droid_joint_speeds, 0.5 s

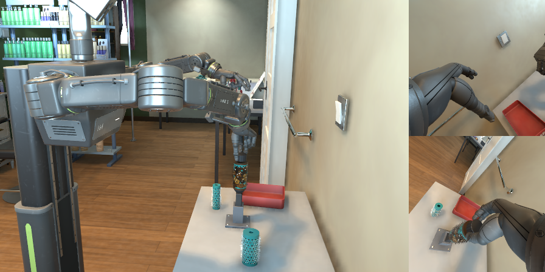R joints 98 16 -107 87 104 -40 -9, 517 82 233, 0 -2 -100, 26 96 -1, 31, tips 14 18 105, 20 60 105, 5 62 106, -8 33 51, -18 33 46. L joints 97 99 -85 125 87 -38 21, 473 345 390, 39 -27 -88, -89 16 -43, 81, tips 13 11 103, 20 -89 104, 5 -89 105, -8 -34 56, -18 -33 50. Torso joints 784. Base. Camera 600 -982 573, -18 95 -25, 98 18 1

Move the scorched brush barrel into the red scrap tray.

[0.19, -0.31, -0.12, 0.23, -1.09, -0.80, 2.76, 0.57, -0.002, -0.002, 0.000, 0.000, 0.002, 0.000, 0.000, 0.001, -0.002, 0.000, 0.000, 0.006, -0.001, 0.000, 0.005, 0.00, -0.01, 0.00, 0.00, 0.00, -0.01, 0.00, 0.00, 0.000, 0.000, 0.000, 0.000, 0.000, 0.000, 0.000, 0.000, 0.000, 0.000, 0.000, 0.000, 0.000, 0.000, 0.000, -0.002, 0.000, 0.000, 0.000]
